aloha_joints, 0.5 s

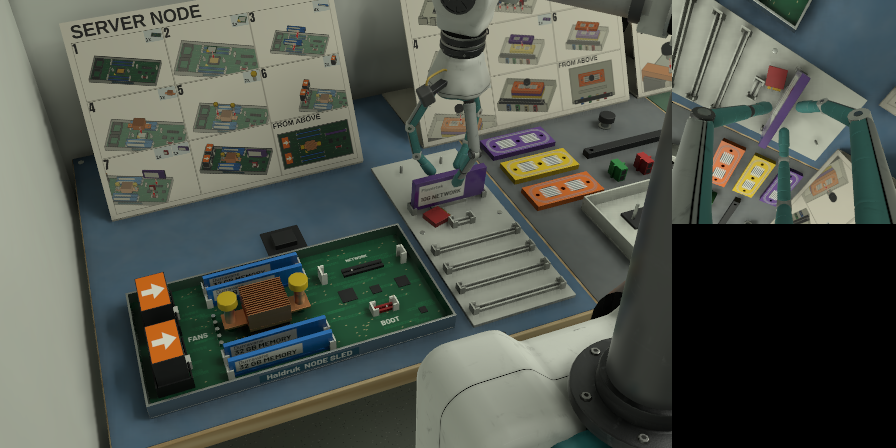R joints 103 44 -95 84 -85 91 -140, 603 -191 908, 0 0 -100, 100 1 0, 36, tips 0 -24 199, 21 12 200, -21 12 199. Torso joints 273. Camera -167 242 1575, 71 -23 -66, -33 -94 -2
[1.796, 0.761, -1.652, 1.469, -1.487, 1.581, -2.449, 0.21, 0.000, -0.024, 0.199, 0.021, 0.012, 0.200, -0.021, 0.012, 0.199, 0.273]

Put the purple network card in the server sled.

[1.780, 0.763, -1.655, 1.473, -1.497, 1.565, -2.448, 0.20, 0.000, -0.022, 0.199, 0.019, 0.011, 0.200, -0.018, 0.011, 0.199, 0.273]
